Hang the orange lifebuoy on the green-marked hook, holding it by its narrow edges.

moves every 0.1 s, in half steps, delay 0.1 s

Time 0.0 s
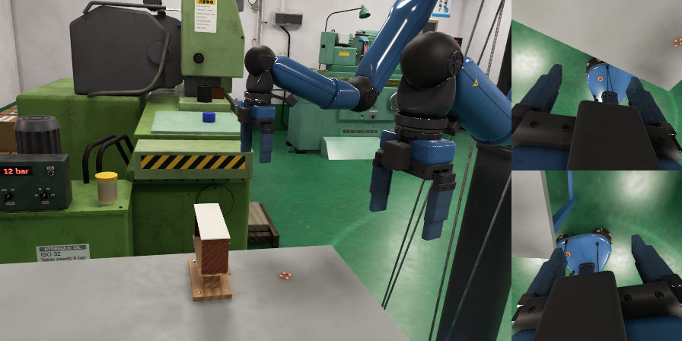C518 R502573499500600500454500589094e571534533 L556564387500600500454500589094e620531429

hold
R500504500 L500504500
R500516500e500516500 L500516500e500516500
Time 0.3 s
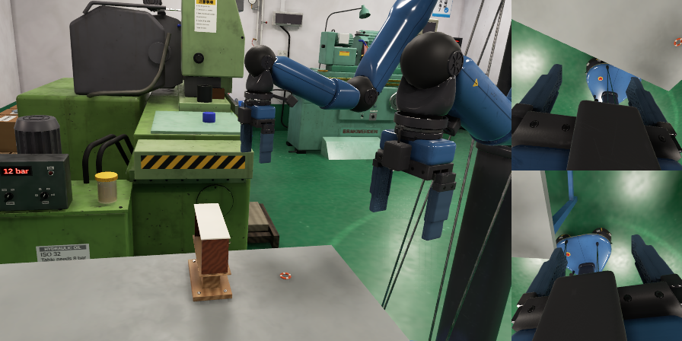C518 R502573499500600500454500589094e571534533 L556564387500600500454500589094e620531429

R502530501e500534500 L500530500e500534500
R500544500e500544500 L500544500e500544500
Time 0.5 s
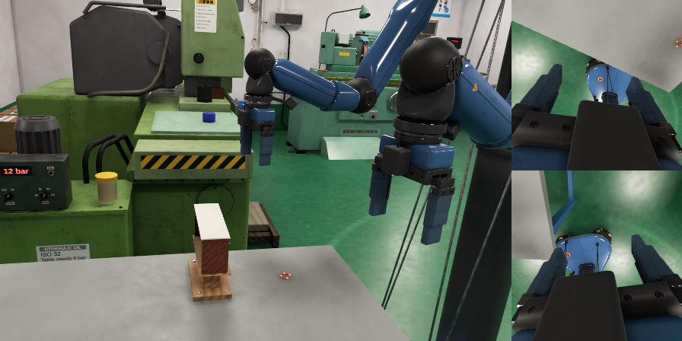C518 R501574499500600500454500589094e571535533 L556566387500600500454500589094e620532429

R498552499e502544501 L500552500e502544501
R500550500e502542501 L500550500e503544503
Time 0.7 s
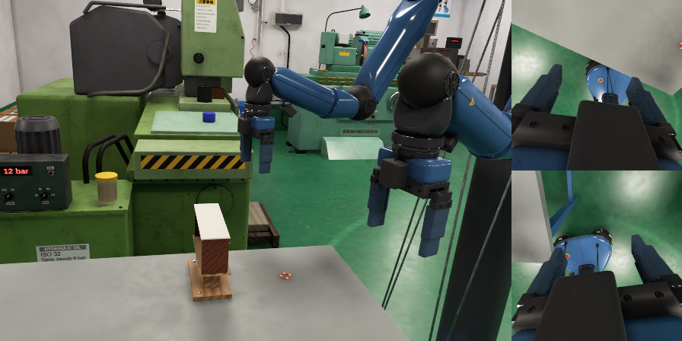C518 R502581499500600500454500589094e571540533 L556572387500600500454500589094e620537429

R502542501e502542501 L500542500e500542500
R502538501e500542500 L502538501e500542500
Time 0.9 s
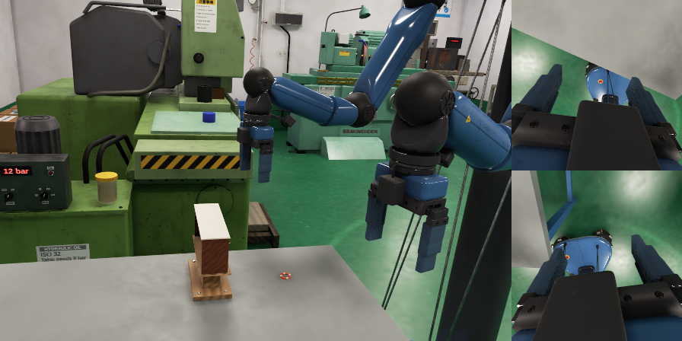C518 R502587499500600500454500589094e572545533 L556578387500600500454500589094e620542429

R500538500e500542500 L502538501e500542500
R500540500e500542500 L500540500e500542500
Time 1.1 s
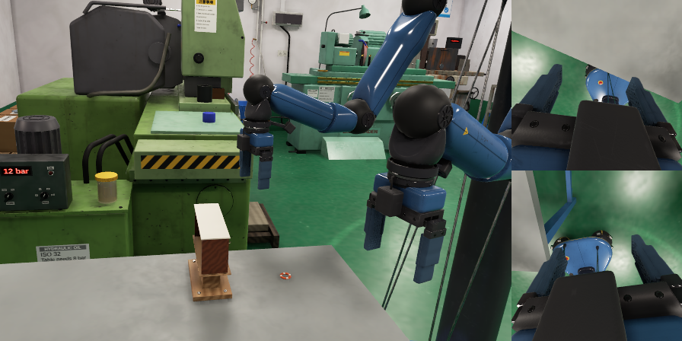C518 R502591499500600500454500589094e572549533 L556582387500600500454500589094e620546429

R500540500e500542500 L500540500e500542500
R500534500e498540499 L500534500e498540499
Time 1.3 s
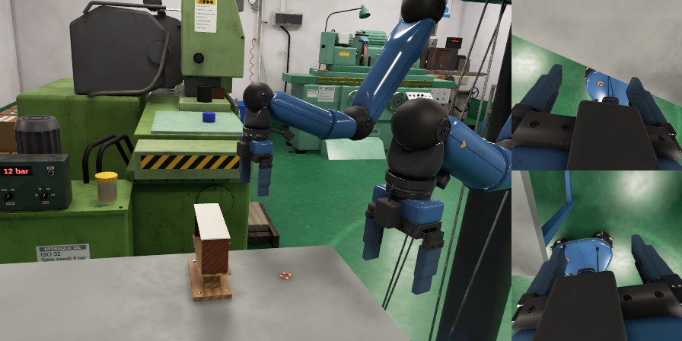C518 R502594499500600500454500589094e572554533 L556586387500600500454500589094e620551429

R500520500e498530499 L500520500e498530499
hold
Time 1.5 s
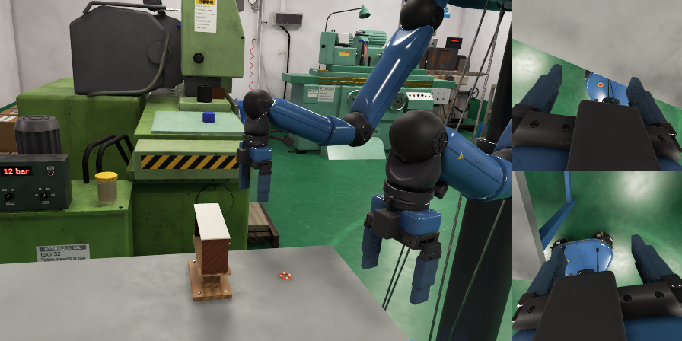C518 R502599499500600500454500589094e572558533 L556591387500600500454500589094e620555429

hold
hold
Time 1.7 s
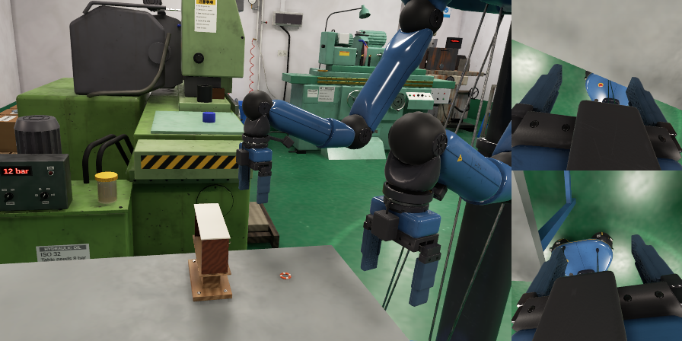C518 R501599499500600500454500589094e571560533 L556591387500600500454500589094e620557429

hold
hold
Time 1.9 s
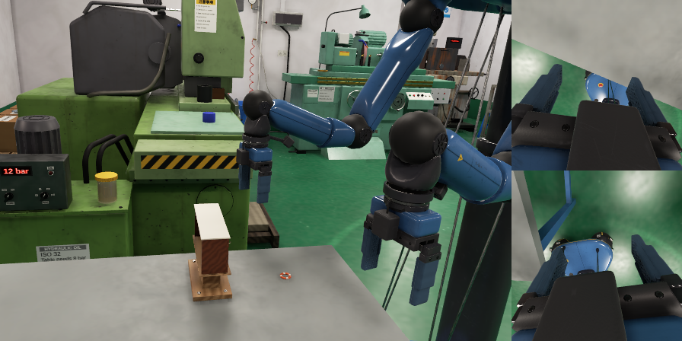C518 R502599499500600500454500589094e571560533 L556590387500600500454500589094e620557429

R507500477500490500460
R515500452500480500460
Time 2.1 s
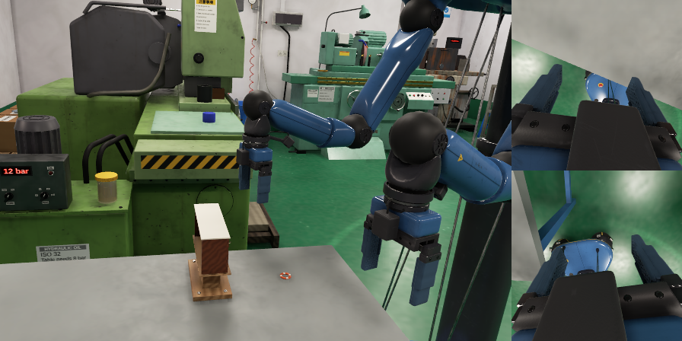C518 R502599498500600500453500588094e571560533 L556591387500600500454500589094e620557429

R522502431500472500460
R525504420500466500500
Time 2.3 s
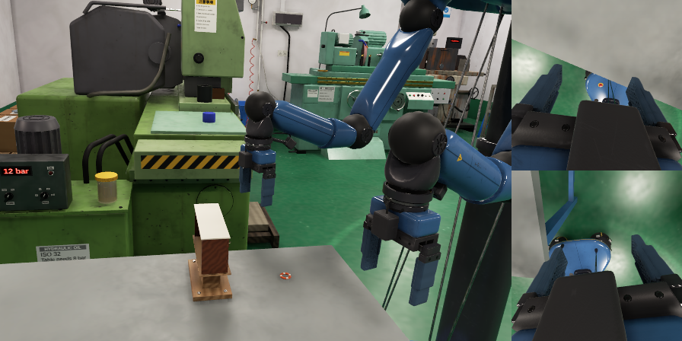C518 R503599494500600500448500585094e571559530 L556591387500600500454500589094e620557429

R525504414500464500462
R525504414500464500500
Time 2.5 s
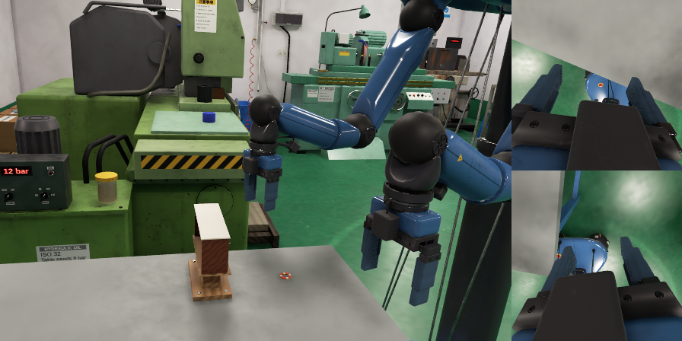C518 R506600482500600500434500575058e572558527 L556591387500600500454500589094e620557429

R527506416498464499500
R526508418498464499500
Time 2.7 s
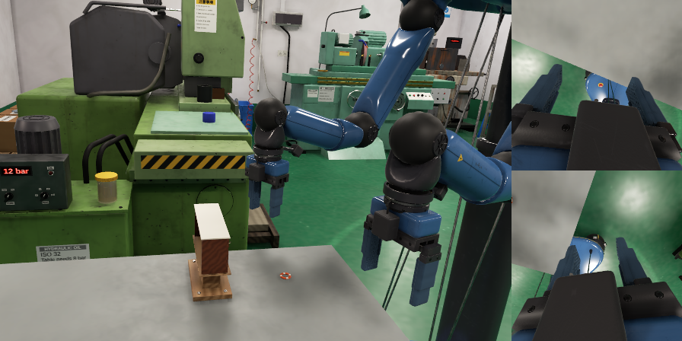C518 R509600473500600501425500566054e571556522 L556591387500600500454500589094e620557429

R525512422500464500500
R524512426500464500500
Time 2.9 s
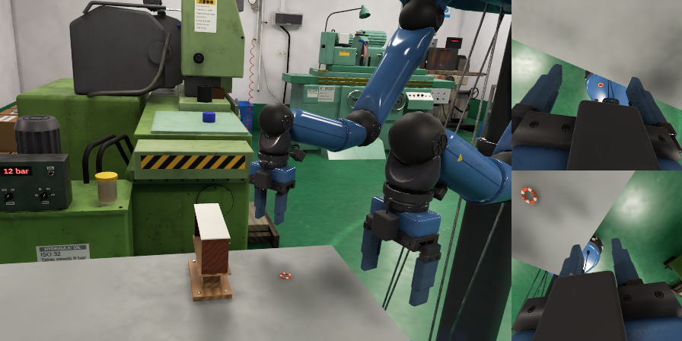C518 R511601466500600500418500558042e571554517 L556591387500600500454500589094e620557429

R521514429497464501500
R519516435497464501500
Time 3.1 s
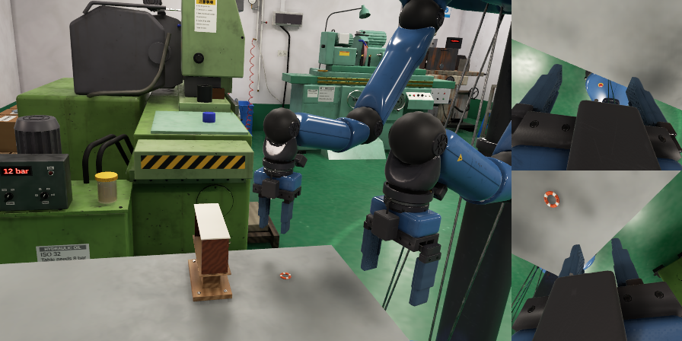C518 R514603456500600501409500542042e571552513 L556591387500600500454500589094e620557429

R519518441500464500500
R517518447500464500500
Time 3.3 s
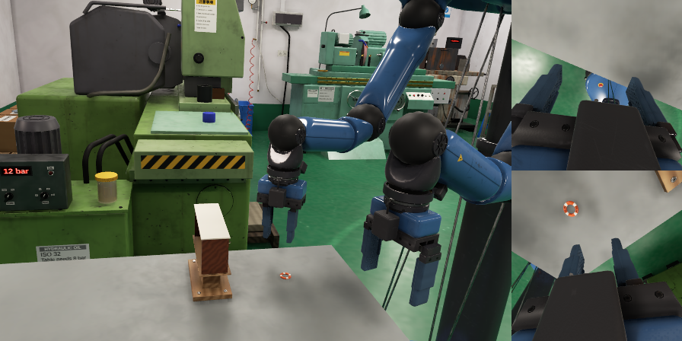C518 R516605451500600500405500533042e571549508 L556591387500600500454500589094e620557429

R515520452498464499500
R513522460498464499500
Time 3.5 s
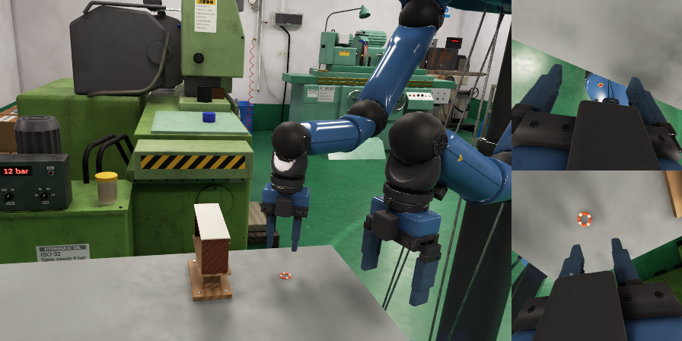C518 R518607443500600501401500516042e570546504 L556591387500600500454500589094e620557429

R510522470500468500500
R507520477500472500500
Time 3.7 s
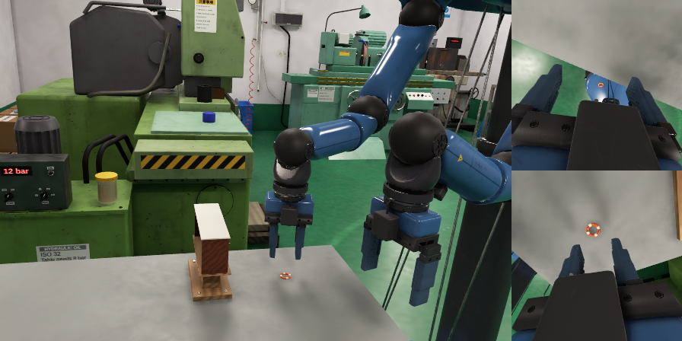C518 R519609440501600500400500506042e570543501 L556591387500600500454500589094e620557429

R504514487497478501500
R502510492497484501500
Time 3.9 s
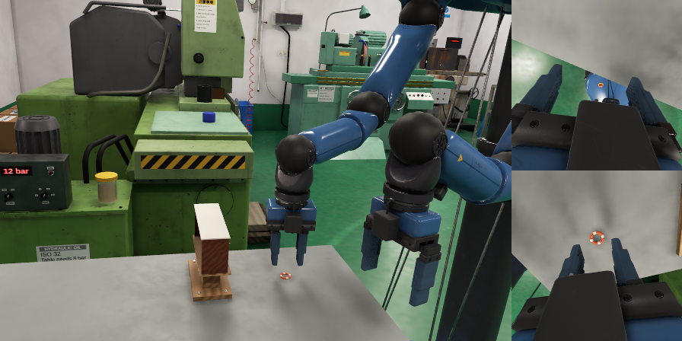C518 R520612437501600501400501494042e569540498 L556591387500600500454500589094e620557429

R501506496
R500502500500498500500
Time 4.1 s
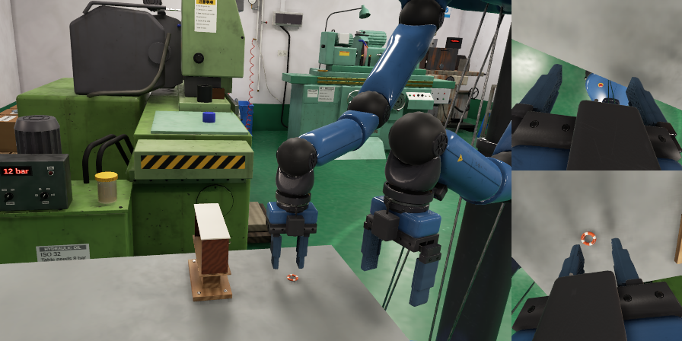C518 R521613436500600500401500487042e569540498 L556591387500600500454500589094e620557429

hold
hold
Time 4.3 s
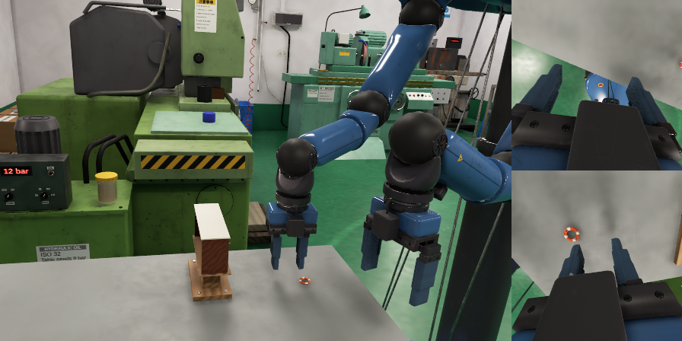C518 R520613436500600500401500487042e569539498 L556591387500600500454500589094e620557429

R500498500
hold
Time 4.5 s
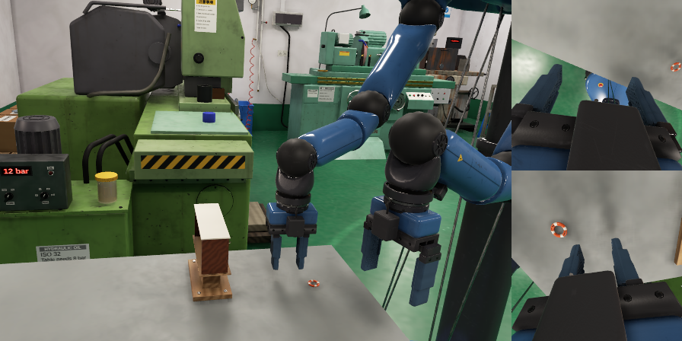C518 R520613436500600500401500487042e569539498 L556591387500600500454500589094e620557429

R503498499
R516496495500494500500
R533492488500486500500
